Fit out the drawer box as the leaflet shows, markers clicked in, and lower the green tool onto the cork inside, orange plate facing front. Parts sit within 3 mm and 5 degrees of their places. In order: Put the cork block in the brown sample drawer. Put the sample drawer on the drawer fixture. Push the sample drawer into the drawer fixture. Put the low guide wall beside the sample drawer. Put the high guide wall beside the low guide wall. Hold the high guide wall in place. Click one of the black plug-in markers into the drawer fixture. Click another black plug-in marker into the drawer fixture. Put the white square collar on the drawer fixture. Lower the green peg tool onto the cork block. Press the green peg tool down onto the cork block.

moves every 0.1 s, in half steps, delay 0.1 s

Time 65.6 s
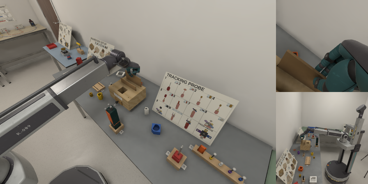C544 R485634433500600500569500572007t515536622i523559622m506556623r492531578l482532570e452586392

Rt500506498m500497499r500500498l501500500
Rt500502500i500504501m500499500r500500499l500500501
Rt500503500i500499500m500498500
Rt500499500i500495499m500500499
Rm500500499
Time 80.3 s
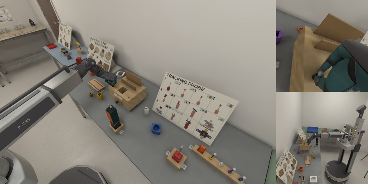C544 R446647424497600501596503528000t515540621i517556621m507533572r492529565l483531558e411597390

hold
R502500501
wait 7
Rt506533479i507467482m500500499l500500499
R502498501t502511496i502490497m500500499r500500499l500500499
R501496498t500499500i500501500m500500501r500500501l500500501
Rm500500501r500500501l500500501
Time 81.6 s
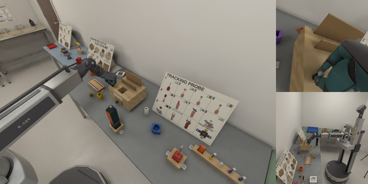C544 R446647424497600501596503528000t515540621i517557621m507533570r492529564l483531557e411596390

Rt500500499i499500500
Rt500500499i499500500
Rt500498499i500502500
Rt500491500i499507501m500500505r500500503l500500502
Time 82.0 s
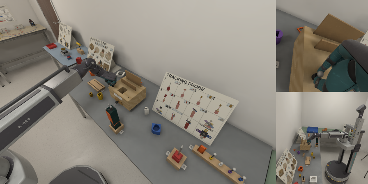C544 R446646424497600501596503529000t515537621i516560622m507533571r492529565l482531558e411596390

Rt500488500i499510501m500502510r499501505l501499506
Rt500491501i499508501m500500508r499501506l500501508
R502500501t500497501i499503500m500500507l500501505
Ri500499500m500501505r500501503l500501503
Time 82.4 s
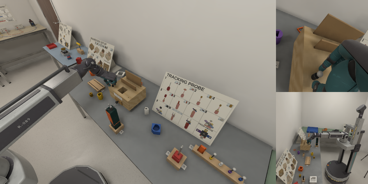C544 R446646424497600501596503529009t515527621i515568623m507534579r492530570l483530562e411596390

Ri500498500m500501503r500501503l500501502
Rm500501503r500501503l500501503
Rm499501502r500501503
Rm499502503r500501503l500501502
Rl500501504
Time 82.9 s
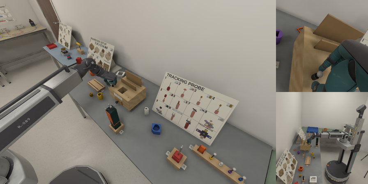C544 R446646424497600501596503529008t515528622i515567623m507534585r492531575l482532567e411596390

Rr500500502
hold
hold
hold
R503478499
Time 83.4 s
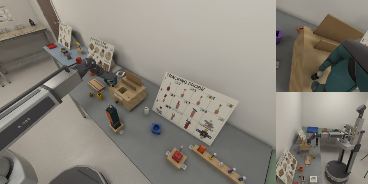C544 R446646424497600501596503529009t515528622i515567623m506536586r492532579l482533570e411596390

R502458504
R495464527500508500500
R485488554498518499500
R474514578499528497500
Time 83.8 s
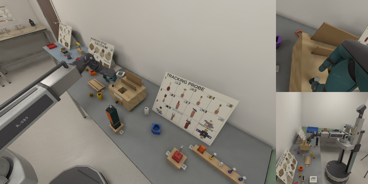C544 R445640427497600501597503525009t515528622i515567623m506536587r492532579l482533570e410591392

R468534588499534497500
R467558581499536497500
R475578565498536499500
R492582547498534499500
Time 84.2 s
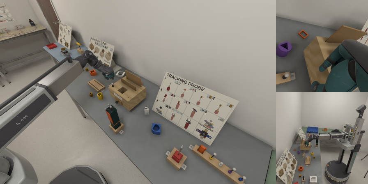C544 R438649444499600501600501500009t515528622i515567623m506536587r492532579l482533570e404597414

R503576533498530499500
R513562520498524499500
R516548515500516500500
R512526507500508500500
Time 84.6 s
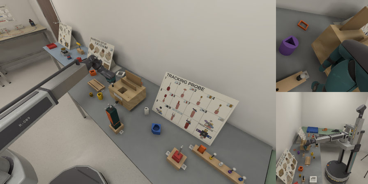C544 R439664451500600500598500479009t515528622i515567623m506536587r492532579l482533570e403611429

hold
hold
hold
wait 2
R504516509502502501500t500503499i500497499
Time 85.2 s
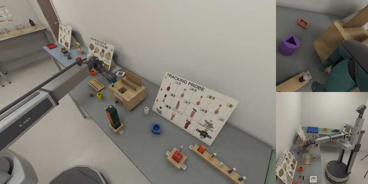C544 R440666451500600500597500477009t515528622i515567623m506536587r492532579l482533570e404614431

R505532518t501507498i501492499m500499498r500499497l501499499
R505542515t500502500i500498500m501500500r500500499l501500500
R503544507t501504499i501496500m500500499r500499498l501500499
R502538501t501508498i501493498m500499496r500499496l501499497
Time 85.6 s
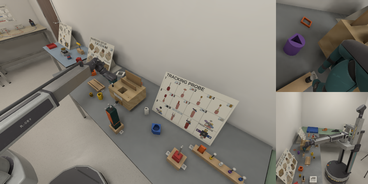C544 R441672454499600500597501476002t515532621i516562622m506536586r492531577l482532570e405618433

R502528501t500498501i500503501m500501501r499500500l500500501
R500516500
Rt499494502i499507501m500501503
Ri499503500r500500501
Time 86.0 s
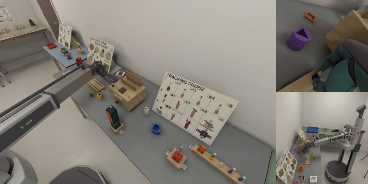C544 R441678454499600500597501476003t515532622i516563622m506536586r491531577l482532569e405624434

Rt500502500i500499500
Rt500507500i500496500
Ri500498500
Rt500506500i500497500
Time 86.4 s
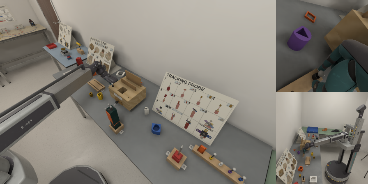C544 R440678454499600500597501476004t515532622i515565623m506536587r491531578l482532570e405624433

Rt500505499i501496499
Rt500505499i501495499
Rt500504500
Rt500501499i499504501r500500499
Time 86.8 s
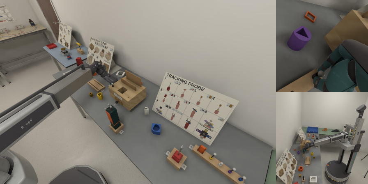C544 R440678454499600500597501476000t515538622i516560622m506536587r491531578l482532570e405624433

Rt501505497i500499500m500499498r500499497l501500499
Ri500498500m500498496r500499496l501499497
Rt501508498i501493499m500498496r500499496l502499496
Rt500508498i501492498m500498496r500499496l502499496
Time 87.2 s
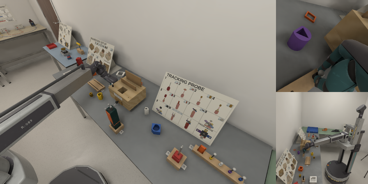C544 R440678454499600500597501476000t515540621i516562622m506536585r491531577l482532569e405624433

Rt500510497i501491498m500498496r500499496l502500496
Rt501512496i502490498m501498496r500499496l501500496
Rt501513495m501498496r500499496l501499496
R503496499m501499496r500499496l501499496
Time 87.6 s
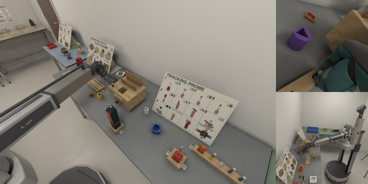C544 R440678454499600500597501476000t515540621i516560622m506534582r492530573l483531564e405624433

R503476499500498500500t501514495m500499496r500499496l501500497
R503450499500492500500m500499496r500499496
R503426495500486500500m500499496r500499496l500501498
R505412492502478501500
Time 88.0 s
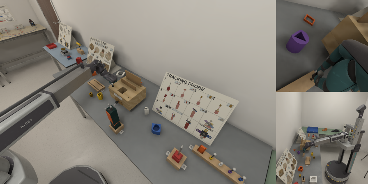C544 R441673454499600500598501479000t515540622i517559622m507534580r492528569l484530559e405619433

R508404484502472501500t502513495m500499496r500500496l500501498
R513400473500468500500m500499496
R521404456501466498500
R530416441501466498500m500499496r500501498
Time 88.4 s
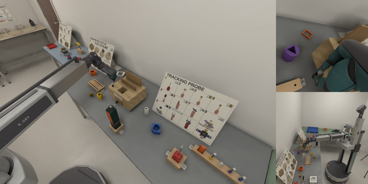C544 R442653451499600500600501498000t515540622i517560622m507533576r492528565l483531557e406602424

R540434426500464500500m500499496r500501498
R548452417502462501500
R555470409502464501500m500500497
R557482406500464500500
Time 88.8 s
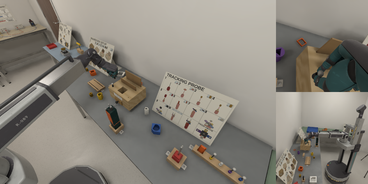C544 R450638436499600501597501525000t515540622i517560622m507532572r492529564l483531556e414589402

R559494407500464500500
R559502407500464500500
R559512410500466500500
R557518413502468501500
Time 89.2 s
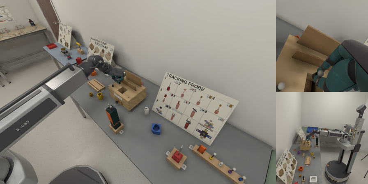C544 R462636416499600501587501550000t515540622i517560622m507533570r492529564l483531556e426588378

R550522425502472501500
R542522437501476498500
R535520451498480499500
R528516463500486500500
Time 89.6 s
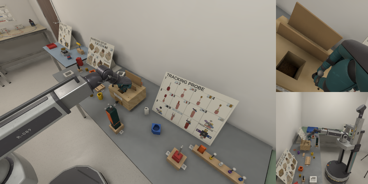C544 R473640399498600501574500567000t515540622i517560622m507533570r492529564l483531556e438592360

R517508480t503514495i500491498
R506502494500498500500
hold
hold
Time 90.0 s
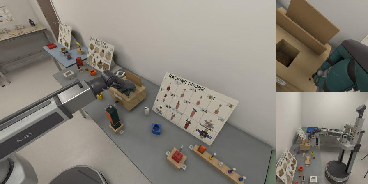C544 R477642394498600502570500572000t516541622i516560622m507533570r492529564l483531556e442593355

R500502500
R500506500496500502500
R500510500494498506500
R499510502493498507500
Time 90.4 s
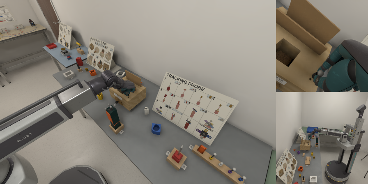C544 R477643394498600500570501572000t516541622i516560622m507533570r492529564l483531556e442594355

R499510502
R501510503
R502510501
R502510501
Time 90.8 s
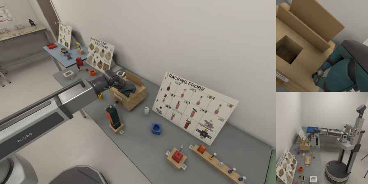C544 R477645394495600497569506572000t516541622i516560622m507533570r492529564l483531556e444594357

R500508500
hold
hold
R502506501
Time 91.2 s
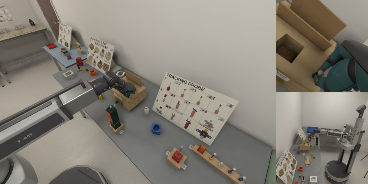C544 R477646394495600497569506572000t516541622i516560622m507533570r492529564l483531556e444596356

R503512502497500501500t504525486i504479492m500500502r500501500l501500503
R503518502t507539473i508463481m500500503
R502526501t508545464i509455471m500500501
R499530502t508543467i506454470r499500498l500500501
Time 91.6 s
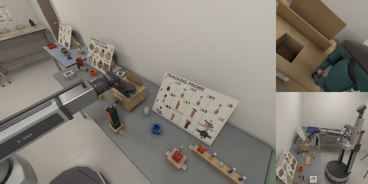C544 R477647394495600497569506572000t516543621i520560622m507533572r492529565l483531557e445596357

Rt509542467i509454470m500500499
R502520501m500500499l500499500
R502508501
R502502501
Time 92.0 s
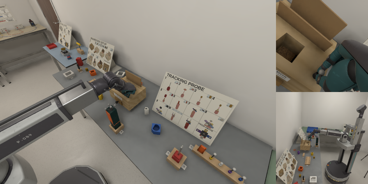C544 R477647394495600497569506572000t514544620i517560622m506533571r492529565l483531557e444596357

R502496501
hold
R502496501
hold
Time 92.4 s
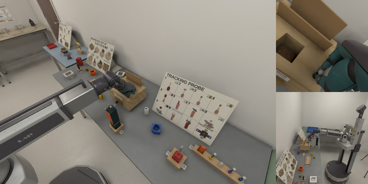C544 R477647394494600496569507572000t514544621i517560622m506533571r492529565l483531557e444596357

hold
R500500500
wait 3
Rt505528483i505469486r500500499l501500500
R502496501t501505498i501494499r500500499l501500500
Rt500499500i500501500r499500500l500500501
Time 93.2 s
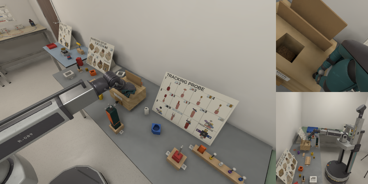C544 R477647394494600496569506572000t514543621i517560622m506533571r492529565l483531557e444596357

R502496501r499500500l500500501
Rt500501499i500501500r499500500
Rt500501499i500501500r500500499
Rt500498499i500504500
Rt501492499i499511500m500501507r500500503l500501504
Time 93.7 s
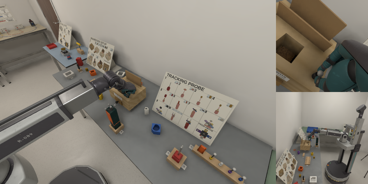C544 R477646394494600496569507572000t514540622i517562622m506533571r491529565l482531557e444595357

Rt502487499i499511500r500501506l500501506
Rt502487500m500502512l500501510
Rt501493501m500502506l500501506
Rt500498501i499500500m500502505r500501503
